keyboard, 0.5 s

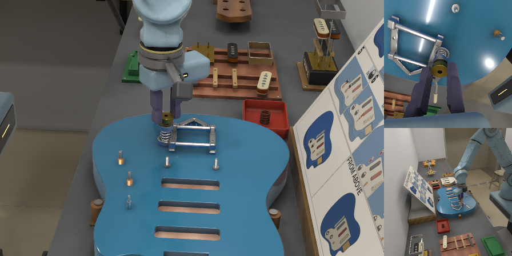R -31 483 874, 0 100 1, -83 0 -56, 22. Base. Camera 583, 2 50 87, 100 -4 0

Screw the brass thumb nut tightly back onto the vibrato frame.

> w11 k1 e63 x8
